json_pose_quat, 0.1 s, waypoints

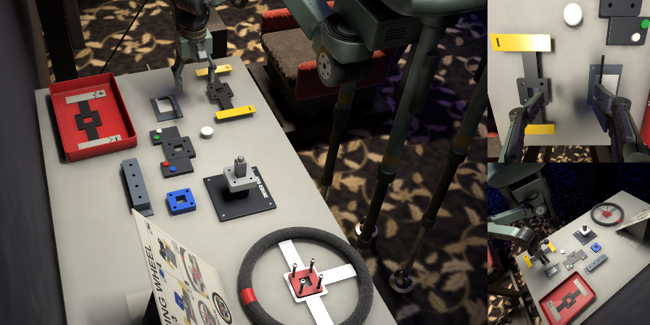R 575 -167 931, 1 0 -100, 100 0 1, 78. Base. Camera 883 1000 1844, -26 -65 -71, -94 33 4
{"arm": {"position": [0.575, -0.167, 0.931], "rotation": [0.004, 0.706, 0.708, 0.003], "gripper": 0.078}, "base": [0.000, 0.000, 0.000]}

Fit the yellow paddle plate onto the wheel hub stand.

{"arm": {"position": [0.527, -0.174, 0.926], "rotation": [-0.002, 0.695, 0.719, -0.002]}}
